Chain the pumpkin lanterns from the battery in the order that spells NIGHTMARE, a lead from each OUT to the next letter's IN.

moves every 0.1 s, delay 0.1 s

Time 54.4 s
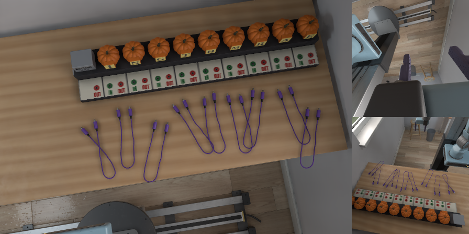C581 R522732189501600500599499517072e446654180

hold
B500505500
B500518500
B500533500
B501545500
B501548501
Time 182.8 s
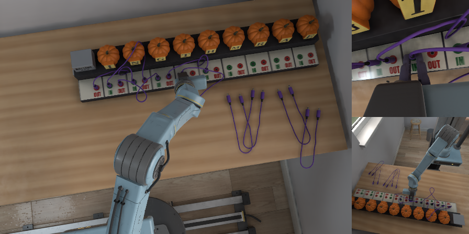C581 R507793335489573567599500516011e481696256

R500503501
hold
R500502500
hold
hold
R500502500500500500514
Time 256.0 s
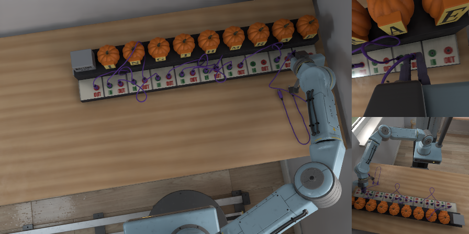C581 R603785350489574566599500516011e593721240

hold
hold
hold
R500501500
R500502500
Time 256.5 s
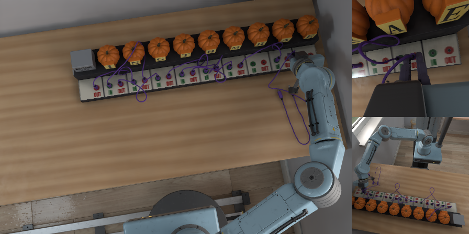C581 R603785350489574566599500516011e593722240

R500505501499500500500
R499508501
R499511500
R500511500
R501512500
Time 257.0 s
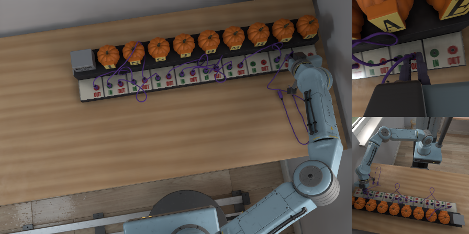C581 R603789350489575566599500516011e593724241

R500512500
R500511500
R500512500
R500512500
hold
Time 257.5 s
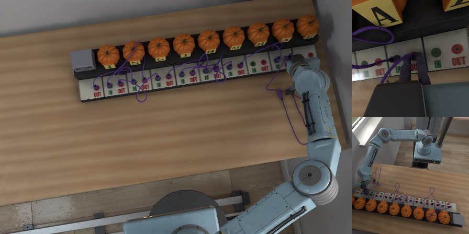C581 R603793350490574566599499516011e593726242

R500506500
R500503500
hold
hold
R500501500500500500514
R499500500500500500510
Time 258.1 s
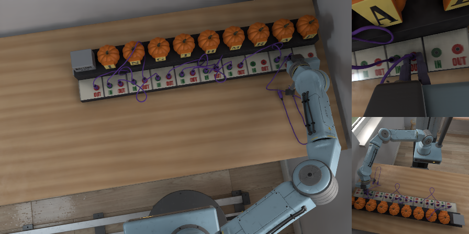C581 R603793350490574566599499516011e593726242

hold
R498499500
R498497498
R499494495
R502487490
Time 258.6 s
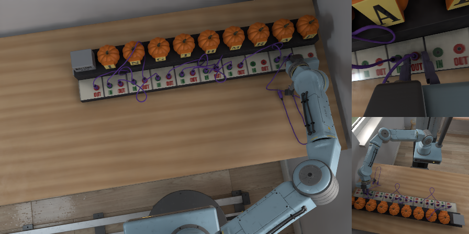C581 R602793350490574566599499516021e593725241

R503482486499499500500
R503478482494497497500
R504479478488494493500
R507478468480489487500
R511481457472485483508
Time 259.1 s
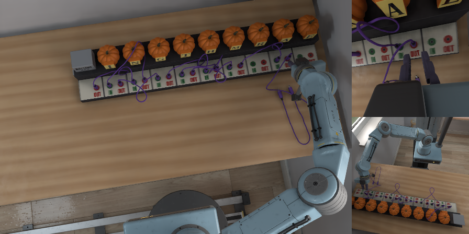C581 R604784341491580559598496521021e592715236

R514486451467483480500e480474505
R515491448464482478517e479479509
R515496448463481478500
R514499451464481479525
R513506453465482479500
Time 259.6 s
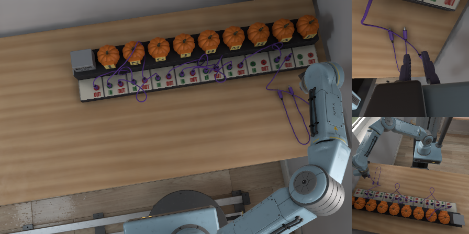C581 R611777316514599505582485555024e582701239

R512511456466483479520
R509513468473486483500e489503514
R506514479481490488506
R503512489489494494500
R500507497
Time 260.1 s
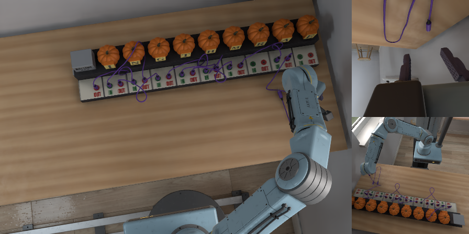C581 R616782296548580465560498580059e575700245

R500504500499500499500
hold
hold
hold
R507502502500499500486
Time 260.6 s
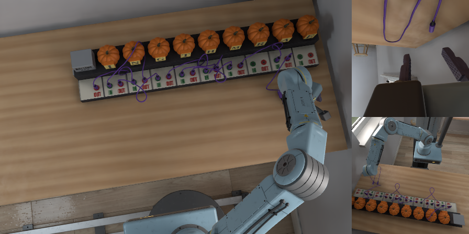C581 R616784295551578463559500581059e574701247

R515506506500498500471
R523511509500497500500
R527516511500496500472
R526520510500496500500e514528505
R521523508500497500500
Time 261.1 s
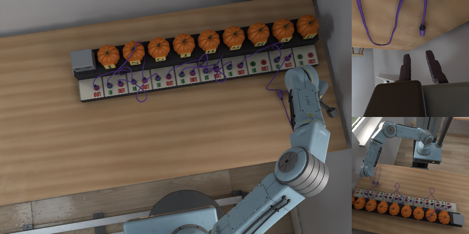C581 R625788299552578465556500583023e578708249

R512523505
R503521502
R500516500
R500511500
R500507500
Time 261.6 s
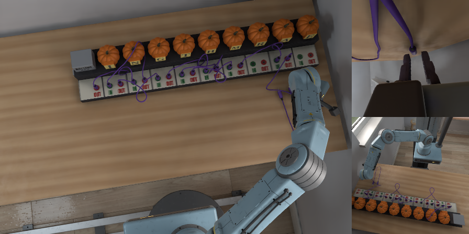C581 R631799301553578466553501584021e581719252

R500504500
R500503500
R500503500
hold
R500503500500500500478
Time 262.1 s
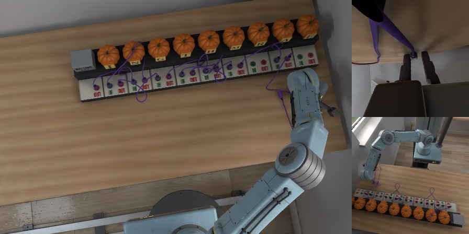C581 R631801301553578466553500585021e581720252

hold
hold
hold
hold
hold
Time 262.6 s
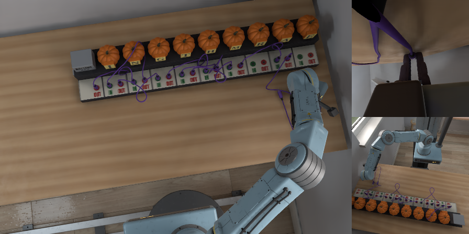C581 R631801301553577466553500585011e581720252

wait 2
R500500500
R500495500
R500485500
R499476500e500486493
R499473501502501502500
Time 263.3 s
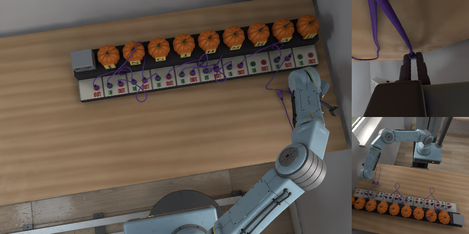C581 R631797301553578466553500585011e581718252

R498471502504502504500
R492471506508503508500
R483474512513505511500
R474481519517507515500
R464489526520508518500
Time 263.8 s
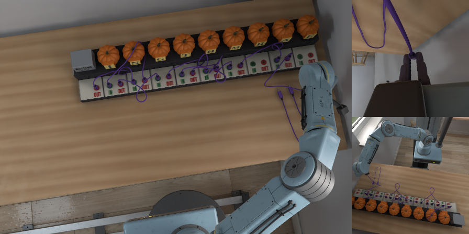C581 R625783305540588476559495581011e581708246

R458495531522509519500e507495487
R455499532523509520500
R453501534524509521500
R453500535524509521500
R452500535524509521500
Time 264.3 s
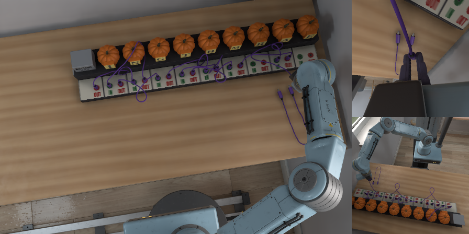C581 R602781322505599513574488566011e584705240

R453500534524509521500
R454500533523509521500
R457500532523509520500
R462501528522508519500
R471501521519507517500
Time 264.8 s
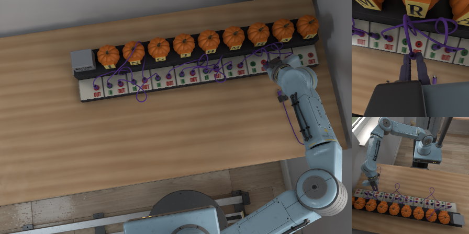C581 R578781340476581554587494549011e590710236

R483504512515506513500
R492508506510504508500
R497510502505502505500
R498511501502501502500
R499509500
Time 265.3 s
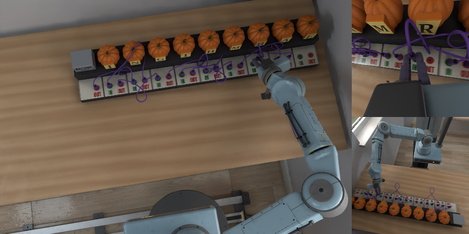C581 R571784345468564570591501541011e596720234

R500507499
R500504500
R500502500
hold
hold
hold
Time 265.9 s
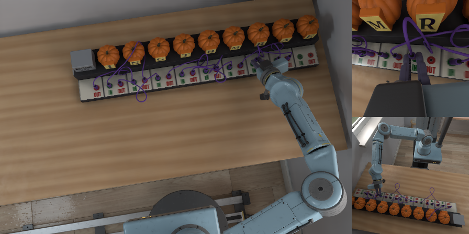C581 R571786345468563571591500541011e596721234

R500501500
R500502500
R501505501
R501508501
R501511500
R500511500
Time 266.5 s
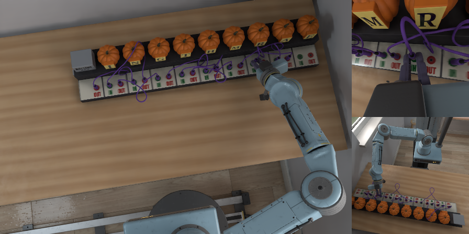C581 R571789345468563571591500541011e597723235

R500511500
R500511500
R500511500
R500512500
R500511500
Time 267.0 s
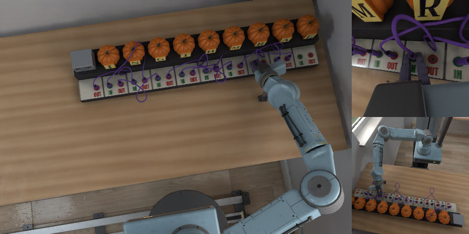C581 R571794345468563571591500541011e598726236

R500508500
R500505500
R500503500
R500502500
hold
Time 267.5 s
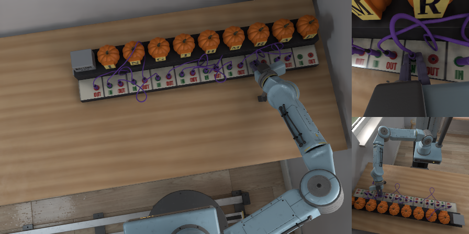C581 R571794345468563571591500541011e598727236

hold
R500501500500500500515
R499500500500500500511
hold
R498499499
R499498497
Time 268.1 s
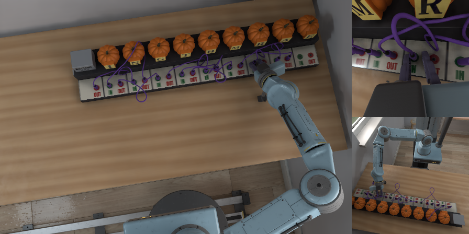C581 R571794345468563571591500541022e597727236

R501495494
R505489490
R507484485
R508482483501498498500
R508481482503496494500
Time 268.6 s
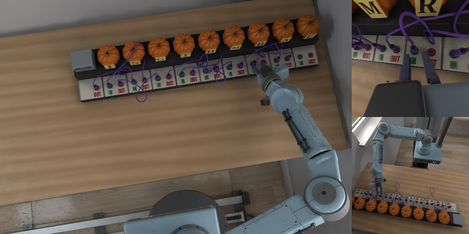C581 R573789339468563571591499541022e599722231

R509482481505494487500
R509484481507491480500
R507491483508486471500
R506497485509483465500
R504499488508482463500
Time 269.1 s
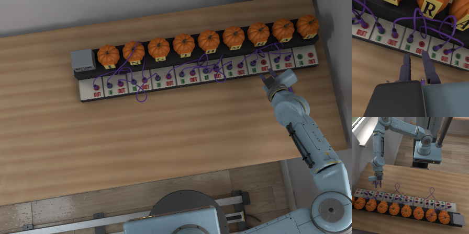C581 R578782330479564574575462554022e598709223

R506500488506482464500
R508499488505480464500
R512499487504477461500
R515498487503473458500
R518497488501471459500
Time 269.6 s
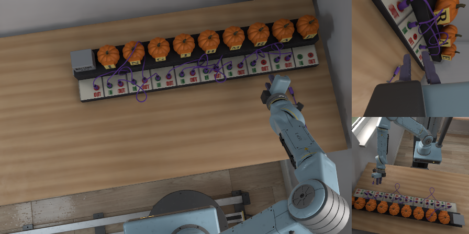C581 R582781323496565576506424565022e578688230

R524497488500469460500
R527497490500466463500
R528498490500466466500
R528499492501469472500e507504497
R524499494501472477500e496503509
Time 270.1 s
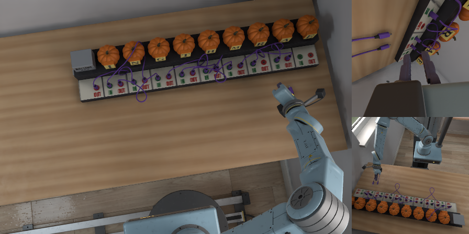C581 R596779317495566575424449541022e576685228

R524502495502471478500e502508507
R529507493503467476500e517517500
R531513492504467477500e526524497
R526518494505471481500
R517522496504478486500
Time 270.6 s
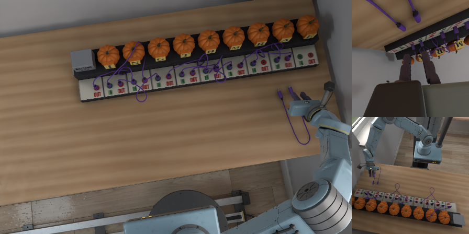C581 R610782314481567572402487486022e582692229

R510523498503486491500
R505519500502492496500
R502513500501497498500
R500508500
R499503500500500500500
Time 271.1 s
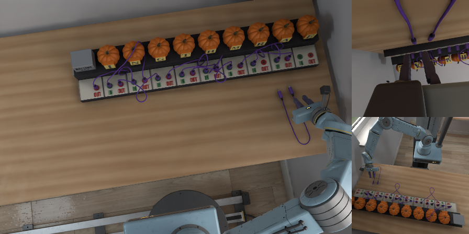C581 R614792313476567570406500467022e590703230

hold
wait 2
R499500500 B500499500
R497500500 B500497500
R495500499 B500495500
R493500499 B500493500
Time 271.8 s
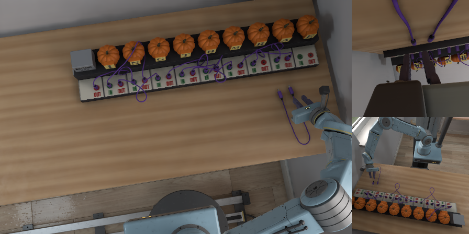C581 R614793313475567570406500467022e591703230

R492500499 B500491500
R491500498 B500490500
R489500498 B499489500
R487500498 B499488500
R486500498 B500486499
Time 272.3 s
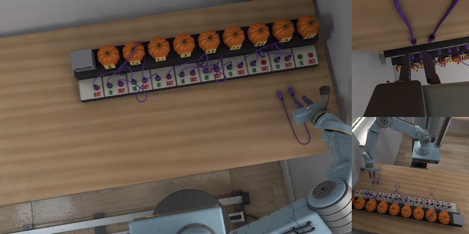C581 R614793313475567570406500467022e594701229

R486500498 B501485499
R486499497 B500485500
R484500498 B499485500
R484500497 B500484500
R484500498 B500483500
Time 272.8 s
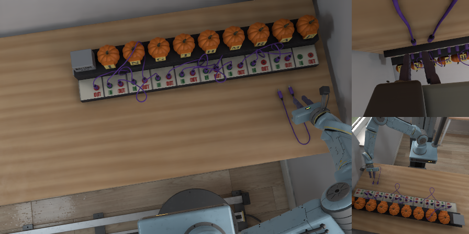C581 R614792313476567570405500467022e601698229

R484500497 B500483500
R484500497 B500484499
R484500499e502498494 B500485499
R485499497e502498494 B500485500
R487500497 B500485500
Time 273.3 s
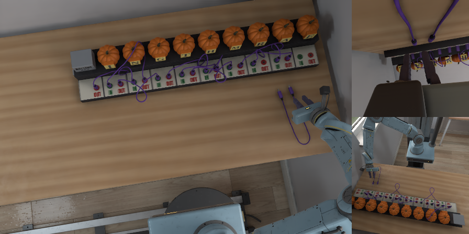C581 R614793313476567570405500467022e610696228

R487500498 B500486500
R488500498 B500488500
R489500498 B500489500
R490500499 B500490500
R492500499 B500491500
